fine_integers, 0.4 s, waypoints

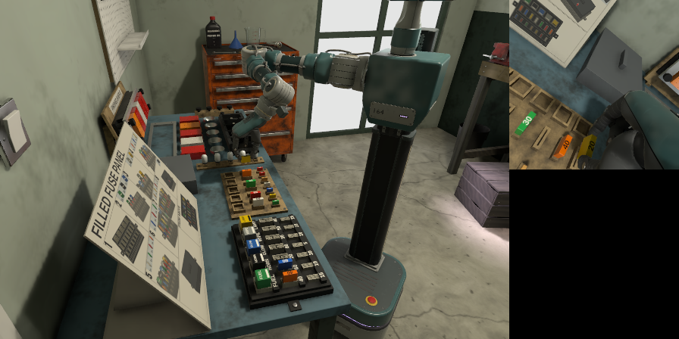R 417 -321 86, 1 0 -100, 75 -66 1, 12, tips 15 27 124, 16 65 125, 6 43 67, -10 40 60, -21 40 54. Camera 1115 226 556, -70 -51 -51, -59 81 0
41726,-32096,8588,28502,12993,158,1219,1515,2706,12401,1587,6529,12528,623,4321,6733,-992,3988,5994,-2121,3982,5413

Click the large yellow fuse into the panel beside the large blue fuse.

47683,-25372,9402,28494,13017,96,0,1815,4905,11701,1870,4444,11825,622,4320,6480,-990,4122,5678,-2117,4082,5246
